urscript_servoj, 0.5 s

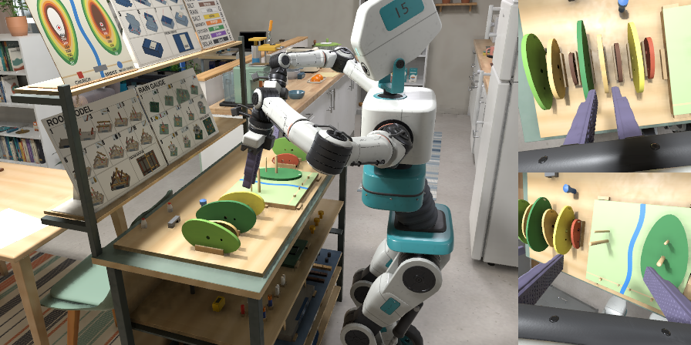R joints 121 33 -104 90 133 -68 56, 479 -31 1089, 3 50 -87, -6 -86 -50, 128. L joints 123 66 -102 114 -80 91 -136, 441 307 1038, 24 -2 -97, -5 -100 0, 24. Torso joints 325. Base. Camera 8 1482 1574, 30 -88 -38, -95 -31 -4
servoj([2.1189, 0.5761, -1.8236, 1.5742, 2.3147, -1.1893, 0.9697]) # right
rq_move(0) # right
servoj([2.1488, 1.1589, -1.7823, 1.9962, -1.4007, 1.5921, -2.3677]) # left
rq_move(208) # left
set_torso([0.325])
set_base([0.000, 0.000, 0.0000])

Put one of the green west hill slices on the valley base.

servoj([2.1140, 1.2575, -1.7926, 2.0024, -1.4649, 1.5720, -2.4687]) # left
set_base([0.000, 0.000, -0.0003])
